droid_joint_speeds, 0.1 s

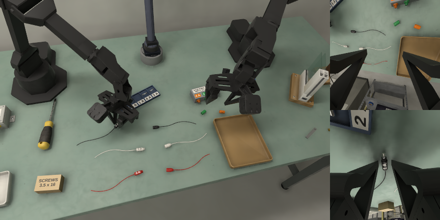R joints 54 19 108 -17 58 114, 323 -193 14, 16 -20 -97, 78 63 0, 24. L joints 40 20 76 13 78 33, 400 127 158, -6 -24 -97, 8 97 -24, 66. Camera 755 -154 719, -54 17 -83, 24 97 4

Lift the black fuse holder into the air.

[0.00, 0.00, 0.00, 0.00, 0.00, 0.00, 0.98, 0.00, 0.00, 0.00, 0.00, 0.00, 0.00, 0.00]
